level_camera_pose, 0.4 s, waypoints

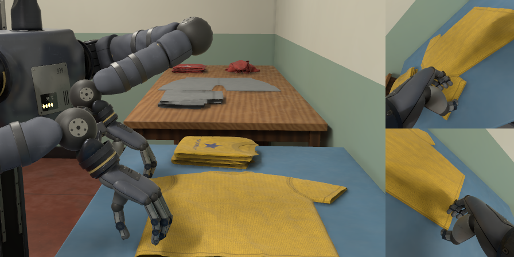R -94 398 855, 0 100 0, 100 0 -3, 40, tips 15 20 124, 21 75 125, 4 75 125, -12 76 122, -27 78 110. L -144 396 1153, 0 100 0, -100 0 3, 37, tips 15 -22 124, 21 -74 125, 4 -75 125, -12 -76 122, -28 -78 109. Base. Camera 438, 0 23 97, 100 0 0
R477599464500600500600500497040t500500500i500500500m500500500r500500500l500500500 L464599538500600500400500503037t500500500i500500500m500500500r500500500l500500500 B500500500

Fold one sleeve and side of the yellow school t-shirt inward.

R477600464500600500600500497042t500499500m500501500 L463599538500600500400500504042t500504500i500498500m500499500
